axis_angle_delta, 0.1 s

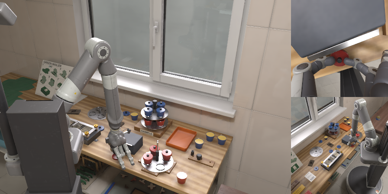R 256 -258 12, 0 0 -100, -82 -57 0, 23, tips 0 -24 157, 30 125 157, 0 22 159, -30 125 157. Base. Camera -1019 -420 1098, 88 -1 -48, -1 -100 0

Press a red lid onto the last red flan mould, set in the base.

position: 0.0 0.0 -0.2; rotation: -0.18 0.97 -0.19 0.1; gripper: 1.6; thumb: 0.0 0.4 0.1; index: 0.0 0.0 0.1; middle: 0.0 -0.4 0.1; ring: 0.0 0.0 0.0
base: 0.0 0.0 0.0
